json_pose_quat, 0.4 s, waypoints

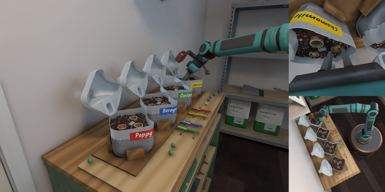R 800 -96 133, 54 18 -82, -32 95 0, 29. Camera 124 787 436, 73 -59 -36, -64 -77 -2
{"arm": {"position": [0.800, -0.096, 0.133], "rotation": [0.297, -0.156, 0.941, 0.049], "gripper": 0.029}}

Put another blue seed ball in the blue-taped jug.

{"arm": {"position": [0.771, -0.123, 0.163], "rotation": [0.297, -0.156, 0.941, 0.048]}}
